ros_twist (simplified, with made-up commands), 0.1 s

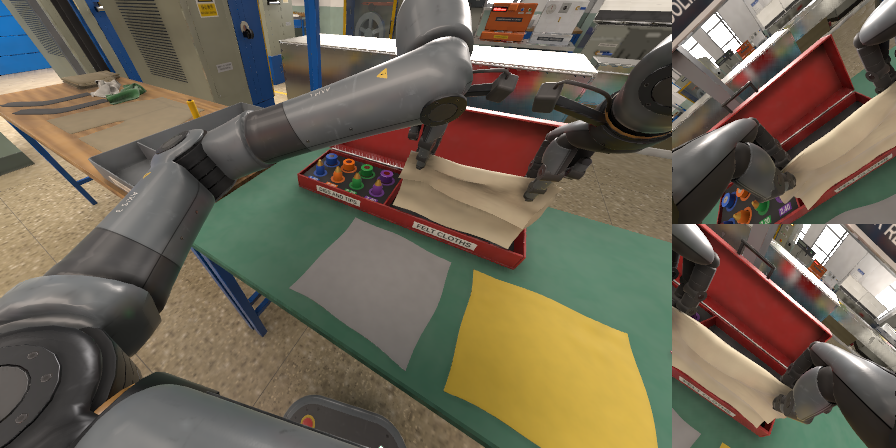R 504 -223 189, 0 0 -100, 96 -29 -1, 0, tips 16 37 124, 24 52 125, 6 53 125, -14 43 56. L 558 -48 191, -1 -1 -100, -96 27 1, 0, tips 17 -35 124, 24 -51 125, 6 -50 125, -14 -43 57. Base. Head 14 46. Camera 129 20 417, 68 17 -72, 25 -97 0

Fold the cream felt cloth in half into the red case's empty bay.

right_twist: {linear: {x: 0.000, y: 0.000, z: 0.000}, angular: {x: 0.00, y: 0.00, z: 0.00}}
right_gripper: {position: 0.000}
right_thumb: {thumb_x: 0.000, thumb_y: 0.000, thumb_z: 0.000}
right_index: {index_x: 0.000, index_y: 0.000, index_z: 0.000}
right_middle: {middle_x: 0.000, middle_y: 0.000, middle_z: 0.000}
right_ring: {ring_x: 0.000, ring_y: 0.000, ring_z: 0.000}
left_twist: {linear: {x: 0.000, y: 0.000, z: 0.000}, angular: {x: 0.00, y: 0.00, z: 0.00}}
left_gripper: {position: 0.000}
left_thumb: {thumb_x: 0.000, thumb_y: 0.000, thumb_z: 0.000}
left_index: {index_x: 0.000, index_y: 0.000, index_z: 0.000}
left_middle: {middle_x: 0.000, middle_y: 0.000, middle_z: 0.000}
left_ring: {ring_x: 0.000, ring_y: 0.000, ring_z: 0.000}
cmd_vel: {linear: {x: 0.000, y: 0.000}, angular: {z: 0.00}}
head: {pan: 0.00, tilt: 0.00}
